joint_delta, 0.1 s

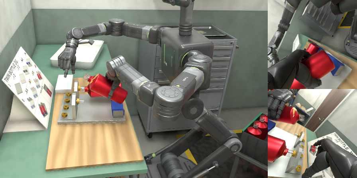R joints 96 43 -91 79 126 -49 -47, 585 -123 170, 9 24 -97, 34 90 26, 72, tips 16 -12 123, 16 105 124, 6 44 74, -10 41 66, -22 39 59. L joints 90 51 -82 120 105 -56 -51, 391 70 150, 28 -14 -95, 33 94 -4, 67, tips 17 0 124, 22 -83 126, 5 -82 125, -11 -83 122, -27 -89 109. Torso joints 248. Base. Camera 554 1194 762, -21 -86 -46, -98 21 5

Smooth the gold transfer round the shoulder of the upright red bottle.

R498500500500500501499500t500500500m500500500r500500500l500500499 L520477476478521474550485t495438483i498534492m500521493r501510499l502510502 T501 B500500500
